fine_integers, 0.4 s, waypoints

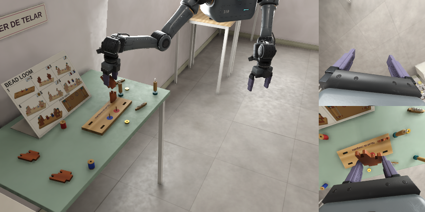R 269 -816 211, -19 -6 -98, -64 77 7, 56. L 489 -59 157, 0 0 -100, 0 100 0, 94. Base. Camera 1584 -1017 952, -78 28 -57, 33 94 1
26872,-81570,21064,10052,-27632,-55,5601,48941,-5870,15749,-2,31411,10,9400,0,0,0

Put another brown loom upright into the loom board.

26868,-81646,21110,10051,-27628,-52,4602,48932,-5954,15746,-2,31413,-3,9400,-685,9023,0
